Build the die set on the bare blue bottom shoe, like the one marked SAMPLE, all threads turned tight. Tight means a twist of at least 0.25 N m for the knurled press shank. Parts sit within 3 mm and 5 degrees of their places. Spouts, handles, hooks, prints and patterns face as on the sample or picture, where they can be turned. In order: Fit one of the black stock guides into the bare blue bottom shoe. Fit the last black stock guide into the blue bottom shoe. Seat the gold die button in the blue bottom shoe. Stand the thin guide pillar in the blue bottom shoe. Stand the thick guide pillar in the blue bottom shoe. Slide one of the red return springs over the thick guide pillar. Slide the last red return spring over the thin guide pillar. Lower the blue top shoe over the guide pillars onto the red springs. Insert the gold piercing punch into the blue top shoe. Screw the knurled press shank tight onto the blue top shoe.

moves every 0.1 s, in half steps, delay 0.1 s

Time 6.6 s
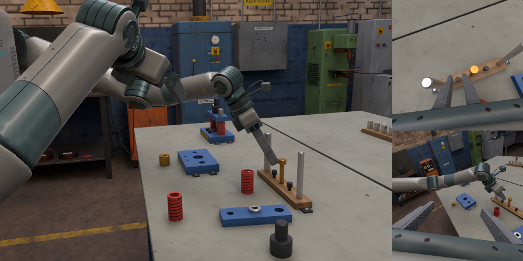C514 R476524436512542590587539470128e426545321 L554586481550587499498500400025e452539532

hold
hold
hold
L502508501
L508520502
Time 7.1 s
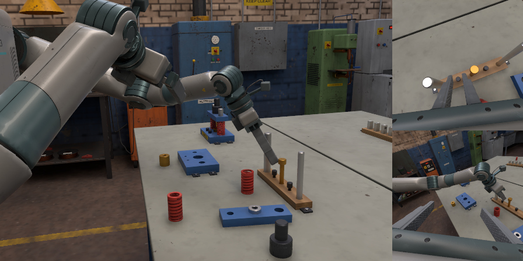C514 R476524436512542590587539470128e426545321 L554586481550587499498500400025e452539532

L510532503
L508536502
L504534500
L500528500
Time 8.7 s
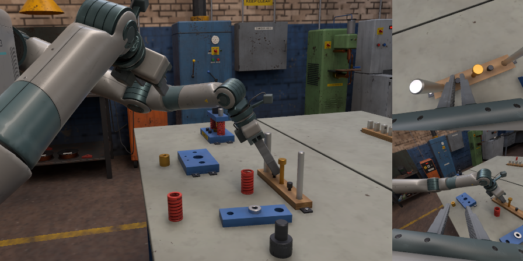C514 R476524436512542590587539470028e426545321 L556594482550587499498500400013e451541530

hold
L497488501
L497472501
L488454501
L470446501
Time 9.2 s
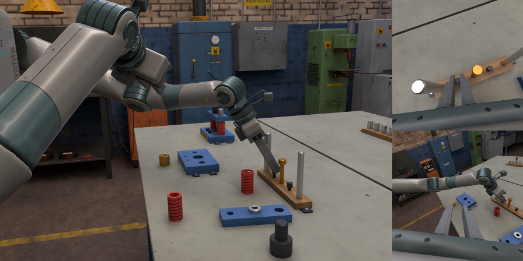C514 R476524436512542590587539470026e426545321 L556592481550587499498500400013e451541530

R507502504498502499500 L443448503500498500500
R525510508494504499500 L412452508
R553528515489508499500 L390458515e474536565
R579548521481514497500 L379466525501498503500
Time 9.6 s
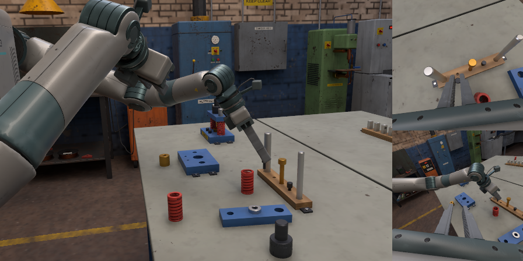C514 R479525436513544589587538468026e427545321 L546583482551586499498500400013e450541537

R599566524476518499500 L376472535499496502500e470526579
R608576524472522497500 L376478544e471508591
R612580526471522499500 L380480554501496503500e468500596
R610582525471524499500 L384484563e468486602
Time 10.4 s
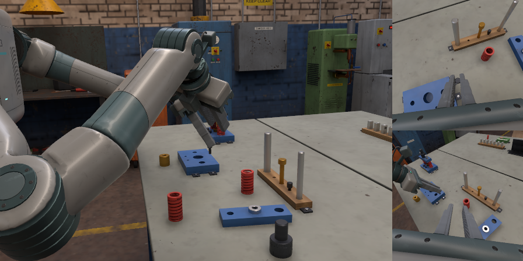C514 R515551444531567567576525440026e448548339 L508577499551586501502500400013e438545569

R607582528470524503500 L421506606499496502500
R605582527470524503500 L431512613
R604584529470524503500 L441522611
R601582530471524504500 L454530602502498501500
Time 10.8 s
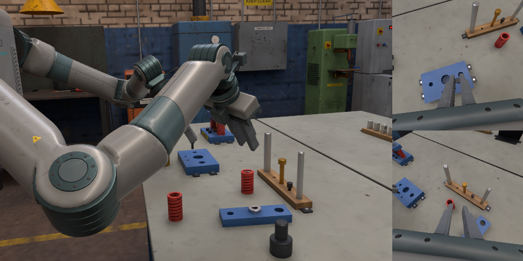C514 R533565449537578550567515427026e459549354 L495578517550586501504499400013e426547585

R600582532471524506500 L467538580
R600582533472524506500 L482542549500498500500
R589574533475520506500 L491536522500498500500
R571560528480514504500 L496522507
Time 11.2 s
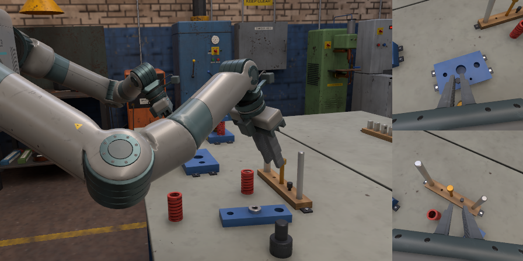C514 R551579455539586532556505417026e468548372 L490585530550587502505500400013e413548597

R548538519488510501500
R524518510
L497498496
hold
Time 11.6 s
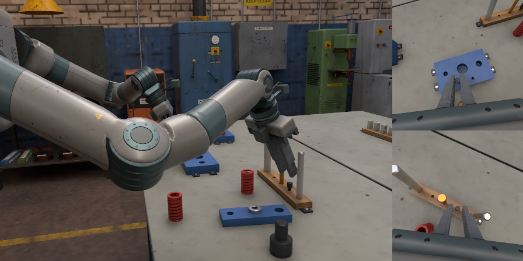C514 R559586458539589524552500414026e473546384 L490587530550587502505500400013e411549598

hold
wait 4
R496496498
hold
hold
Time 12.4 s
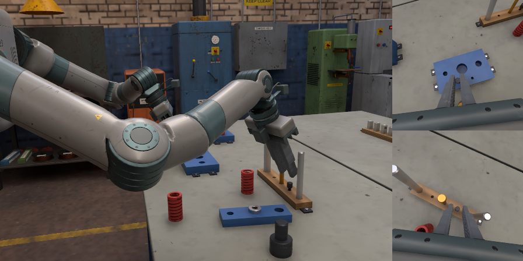C514 R559586458540589524551500414026e473547384 L490587530550587502505500400013e411549597

hold
R503508504 L497502496
R509520504 L497506496
R512532508
R511538505 L498506499
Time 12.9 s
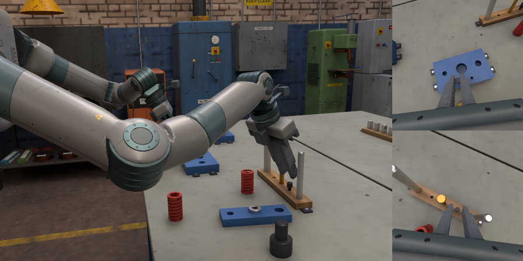C514 R560588459539589524551500414026e473547385 L490588530550587502505500400013e411550597

R506536505500498500500 L498506499
R502530501 L498512499
L498518499
R498506499 L498524499
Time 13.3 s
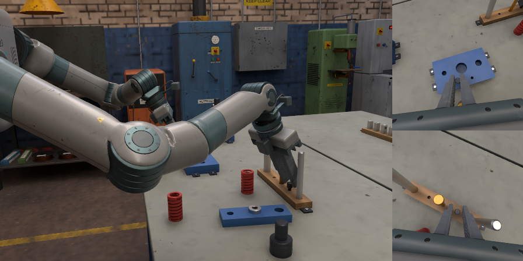C514 R561594459539589524552500415026e472549387 L490589530550587502505500400013e411550597

L498534499
L498536499
L498542499
L500544500
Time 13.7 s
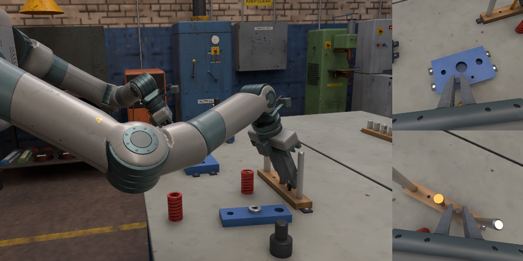C514 R561594459539589524552500415026e472549387 L490592530551586503505500400013e409552597

L498536499
L498526499
L498518499
L498508499
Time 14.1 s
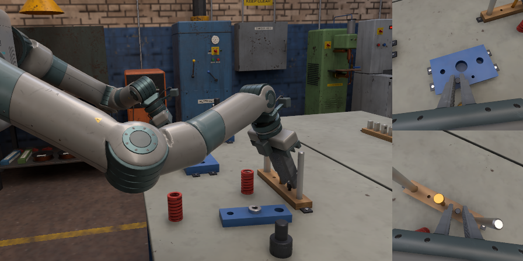C514 R561594459539589524552500415026e472549387 L490594530552586503505500400013e408553597

L498502499
L498498499
hold
hold
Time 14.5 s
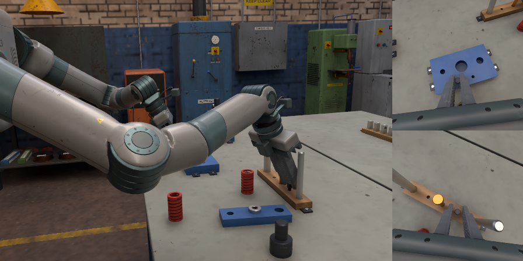C514 R561595459539589524552500415026e472549387 L490594530550586502505500400013e409553597

hold
hold
hold
R498498499500500500474 L498498499500500500540
L498498499500500500540
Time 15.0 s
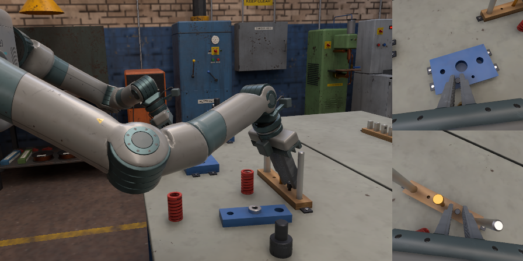C514 R561594459539589524552500415026e472549387 L490594530550586502505500400013e409553597

L498498499500500500538
hold
hold
hold
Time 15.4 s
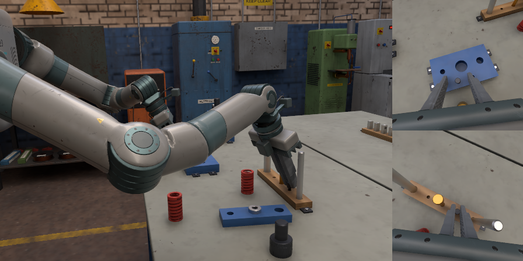C514 R561594459539589524552500415013e472549387 L490594530550587502505500400054e409553597

R498488499 L498488499e508488502
R498470499 L498470499
R498442499 L497440505499496502500
R496416500500502500500e517470506 L496412513500492504500
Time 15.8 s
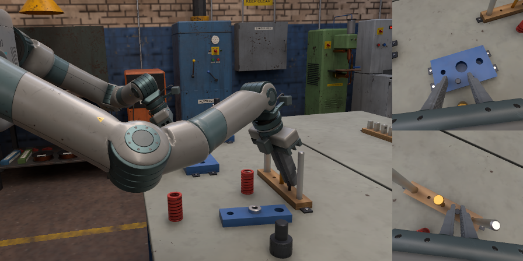C514 R561592459539589524552500415013e472548387 L490592530550587502505500400054e410552597

R487396509e520464510 L495392529500488504500
R472386522502504501500 L492386543500486504500
R450394542 L491388558500486504500
R431410559500504500500 L491392567500486504500e505418536
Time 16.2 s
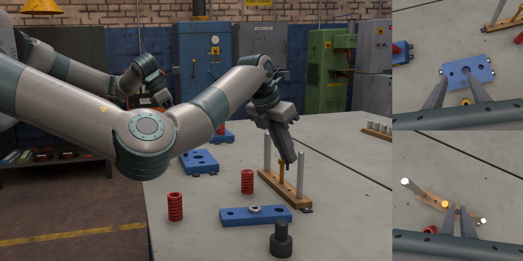C514 R559575461539589524551500414013e475543387 L489574535548588505512500401054e414544599

R414434576 L493398577499484506500e497406543
R404456582500504500500 L497402583499484506500e489404546
R399476588 L499410589499484506500e478402549
R397490587501504503500 L502416595500486504500e475412541
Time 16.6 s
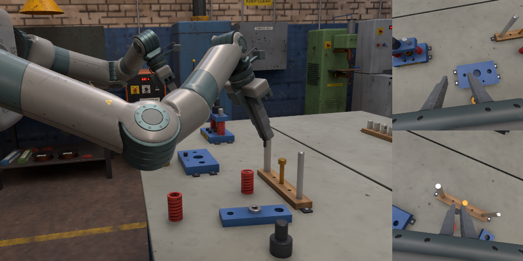C514 R545564474540589523549500413013e477540392 L488557548544589509521500402054e414529606

R396498589e504504551 L510428597500486504500
R396506589499504502500e508488546 L521444593500486504500
R397514587500504500500e510480543 L532468576500488504500
R397522587e508482546 L537494552
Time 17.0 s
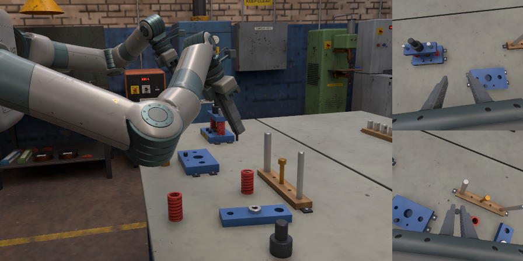C514 R527564489541589522547500412013e477542400 L491546564541591512529500404054e409516612

R399528584502502501500e505490554 L532508529500496500500
R400532585501502503500e504488560 L519508512
R401538583501504503500e501492565
R401542583e500490569
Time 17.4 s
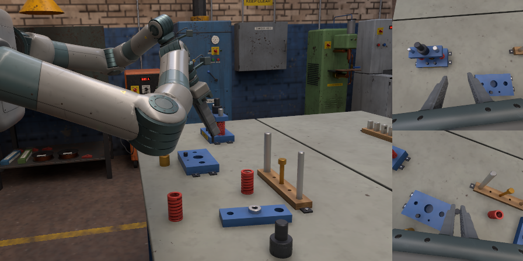C514 R510570504541589521545500411013e478539409 L496547570539591513531500405054e409516613

R407552577502504501500e494498566
R415562568e486514564
R434564552
R458562531502502501500
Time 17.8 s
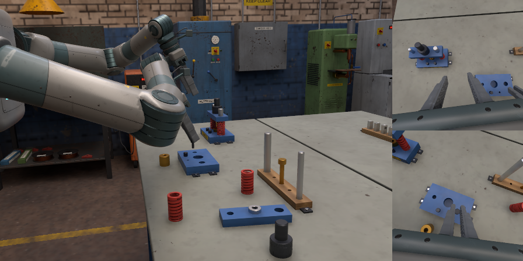C514 R495579517541589521543501410013e478538420 L496547570540591513531500405054e409516613

R480546513
R493526501
hold
hold
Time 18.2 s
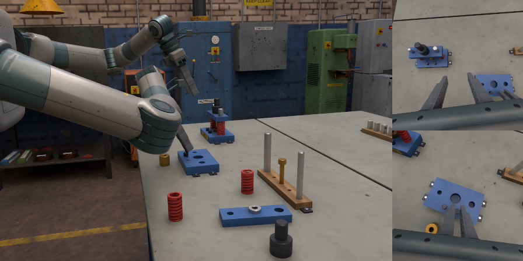C514 R492587520541589521542502409013e475544424 L496547570540591513531500405054e409516613

hold
R502502496
R502506496498500499500
R503508495
R500506496
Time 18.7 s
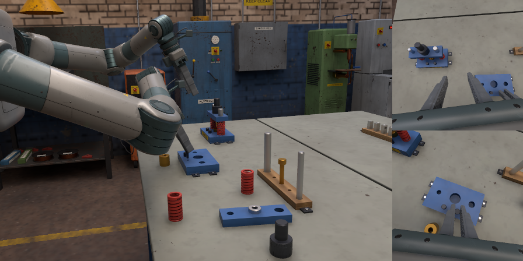C514 R492587520541589520542501409013e475544424 L496547570540591513531500405054e409516613

R499506497
R499510497
R499518497
R499524497
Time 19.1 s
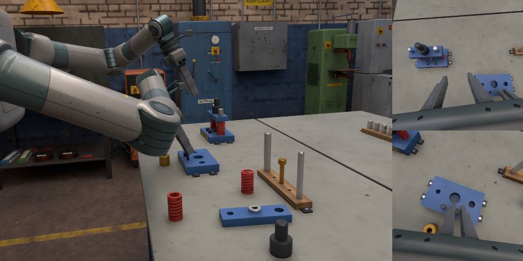C514 R492589520541589520542501409013e475545424 L496547570540591513531500405054e409516613

R499532497
R499534497
R501540498
R501544498 L501500498
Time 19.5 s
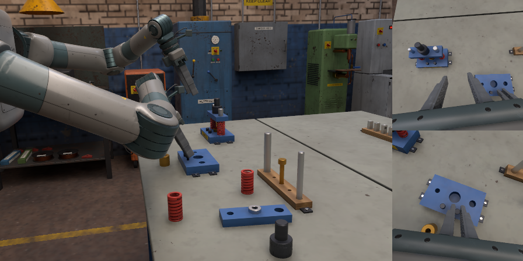C514 R492592520542588520542501409013e474546423 L496546570540591513531500405054e409516613

R501536498
hold
R499516497
R499508497
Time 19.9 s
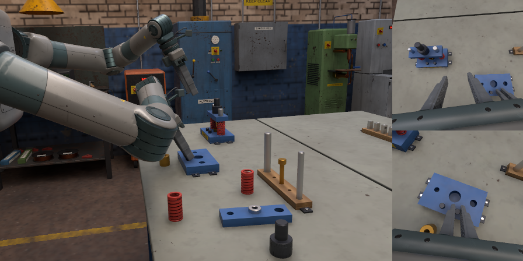C514 R492594520542588521542501409013e473548423 L495546570540591513531500405054e409516612

R499502497
R499498497
hold
hold
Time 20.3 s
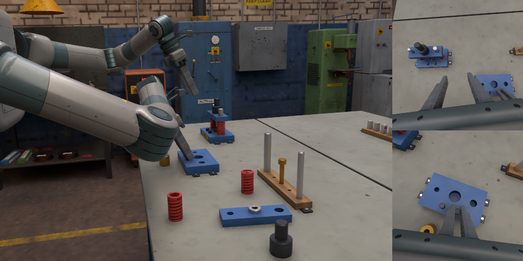C514 R492594520542589520542501409013e473547423 L496547570540591513531500405054e409516613

hold
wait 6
R500498496500500500525
hold
hold
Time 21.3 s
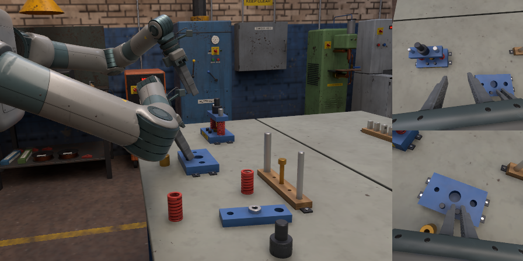C514 R492594520541589520542501409023e473547423 L496547570540591513531500405054e409516613

hold
R496486498
R499468497
R508450484502502501500
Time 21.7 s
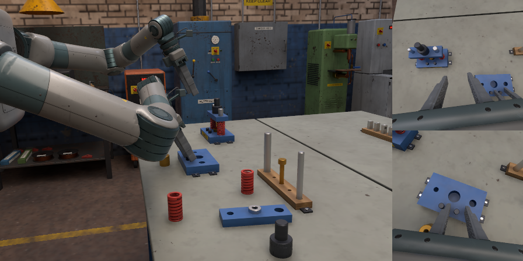C514 R492594520541589520542500409038e473547423 L496547570540591513531500405054e409516613

R526438461500504500500
R546434434500506500500 L494500490
R562434415500506500500 L484504474500502500500
R573440402500508500500 L470516452501506503500
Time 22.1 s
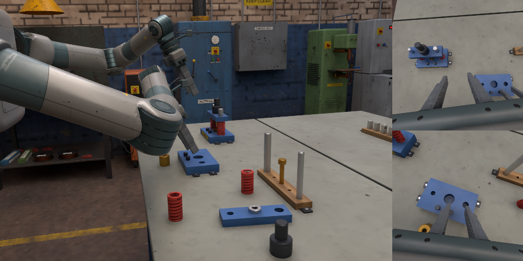C514 R496585515542589519541501409038e476542419 L496547570540591513531500405054e409516613

R577444398500508500500 L455534429501510503500
R578450396500508500500 L443550412500514504500
R581452395500508500500 L438562405498516504500
R582454393500508500500 L436568404498516504500
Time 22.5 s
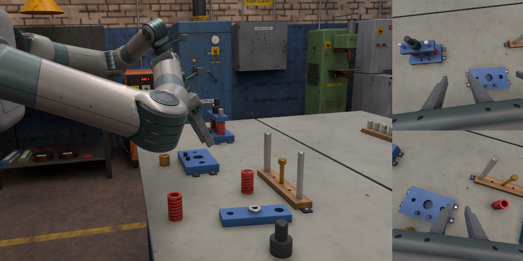C514 R509575498542589518537501407038e480536404 L490552560539591511527501404054e410519611

R582456393500510500500 L438574405498516504500
R583458394500510500500 L439578406500516504500
R585460395498510499500 L442582409499516506500
R588464394498508499500 L444586415499518506500
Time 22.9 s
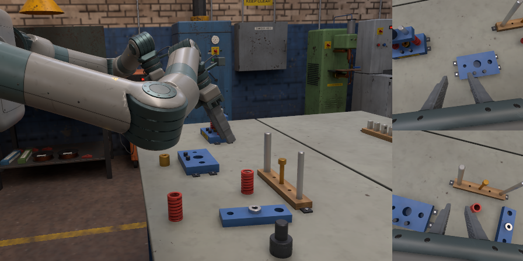C514 R523568481543589516532501405038e480531389 L479564544539592507518500402054e411527608

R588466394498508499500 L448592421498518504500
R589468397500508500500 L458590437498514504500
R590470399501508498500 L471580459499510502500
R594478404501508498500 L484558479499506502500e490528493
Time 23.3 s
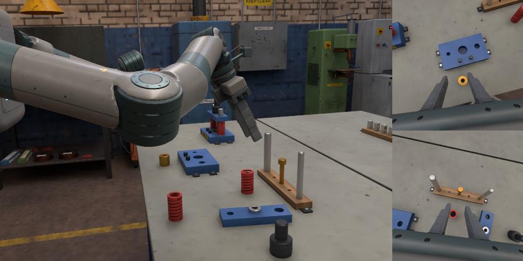C514 R539562463543589513527501404038e479525378 L471580530537593503508500400054e412538603

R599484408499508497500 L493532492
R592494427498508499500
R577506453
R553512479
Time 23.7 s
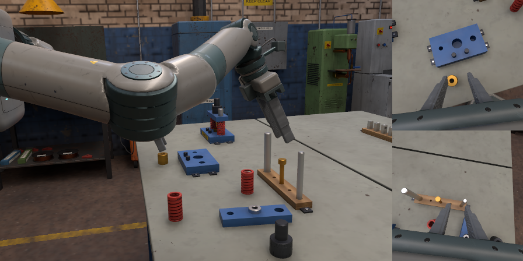C514 R555559447544589511523501403038e478522372 L469587528536593502505500400054e411541602

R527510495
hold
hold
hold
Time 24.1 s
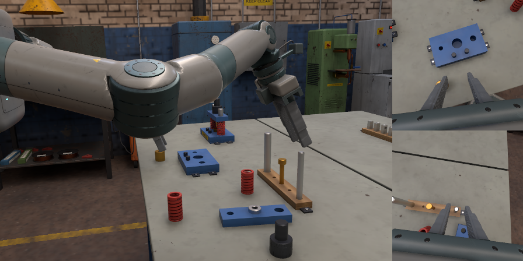C514 R562561445544589510522500402038e479521374 L469587528536593502505500400054e411541602

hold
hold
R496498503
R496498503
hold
